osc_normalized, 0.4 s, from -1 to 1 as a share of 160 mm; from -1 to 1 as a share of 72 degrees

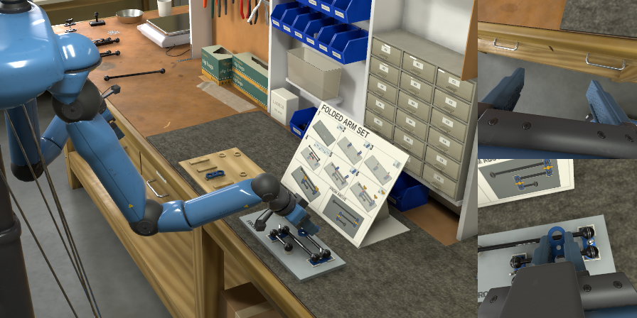R 609 -461 93, 64 -5 -76, -8 -100 0, 23. L 419 402 101, 51 29 -81, 0 -94 -33, 94. Base. Camera -434 -1686 1192, 48 73 -48, 83 -55 0

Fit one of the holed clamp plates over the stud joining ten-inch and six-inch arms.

[-0.001, -0.310, -0.068, 0.000, 0.000, 0.000, 1.00, 0.000, 0.000, 0.000, 0.000, 0.000, 0.000, -1.00, 0.000, 0.000, 0.000]
